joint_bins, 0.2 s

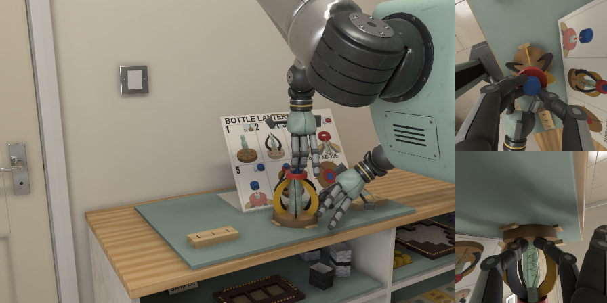R joints 75 54 -116 120 -5 -18 -21, 479 -51 49, 40 67 -63, -86 50 -2, 7, tips 0 -13 145, 23 101 131, 0 11 147, -23 102 130. L joints 124 0 -130 97 -46 28 -16, 507 -13 172, 1 -1 -100, 92 -38 1, 18, tips 0 20 144, 23 -14 147, 0 -17 146, -23 -78 145. Torso joints 786. Base. Camera -399 685 458, 86 -46 -22, -47 -88 -1

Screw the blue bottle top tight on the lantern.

128 128 128 128 128 128 128 33 128 128 128 128 128 128 128 128 128 128 128 128 129 127 127 128 130 129 119 7 128 128 128 128 128 128 128 128 128 128 128 128 128 128 128 128
